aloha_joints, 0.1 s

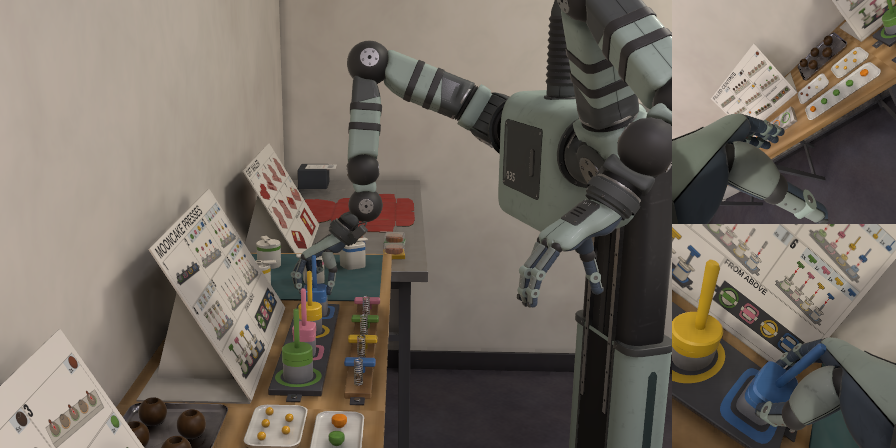R joints 122 23 10 125 11 43 9, 463 -223 51, 10 23 -97, 93 -36 1, 41, tips 12 14 104, 21 66 106, 5 68 104, -8 37 46. L joints 156 11 -82 126 -62 -16 -48, 305 471 273, 0 0 -100, -100 0 0, 81, tips 13 10 103, 18 -89 104, 3 -89 105, -11 -90 102. Torso joints 806. Base. Camera 805 1329 625, -23 -94 -26, -97 25 -2
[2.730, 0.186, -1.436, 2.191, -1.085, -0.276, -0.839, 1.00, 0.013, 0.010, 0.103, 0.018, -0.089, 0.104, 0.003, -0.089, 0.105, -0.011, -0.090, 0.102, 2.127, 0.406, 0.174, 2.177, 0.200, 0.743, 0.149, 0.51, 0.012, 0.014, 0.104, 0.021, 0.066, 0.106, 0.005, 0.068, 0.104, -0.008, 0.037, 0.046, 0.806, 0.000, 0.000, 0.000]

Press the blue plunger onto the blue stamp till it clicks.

[2.728, 0.182, -1.430, 2.188, -1.083, -0.275, -0.830, 1.00, 0.013, 0.010, 0.103, 0.018, -0.089, 0.104, 0.003, -0.089, 0.105, -0.011, -0.090, 0.102, 2.085, 0.400, 0.177, 2.149, 0.188, 0.746, 0.141, 0.32, 0.016, 0.049, 0.092, 0.018, 0.044, 0.100, 0.004, 0.055, 0.102, -0.008, 0.036, 0.047, 0.806, 0.000, 0.000, 0.000]
